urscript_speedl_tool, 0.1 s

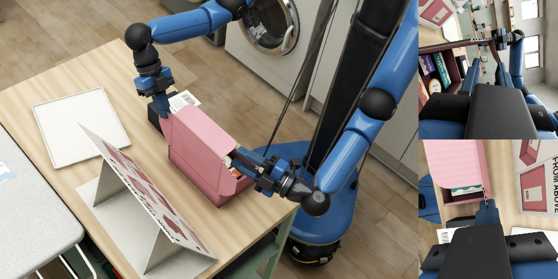R -55 1024 961, 32 87 -38, -75 -1 -66, 2. L 146 1014 806, -86 -11 50, 26 -94 24, 30. Base. Camera 2072, 5 76 65, 100 -7 0

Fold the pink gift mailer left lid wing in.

speedl(in_tool([0.000, 0.000, 0.000, 0.00, 0.00, 0.00]), a=5) # right
rq_move(255) # right
speedl(in_tool([0.014, 0.037, -0.074, 0.21, -0.61, 0.67]), a=5) # left
rq_move(174) # left
set_base([0.000, 0.000, 0.00])
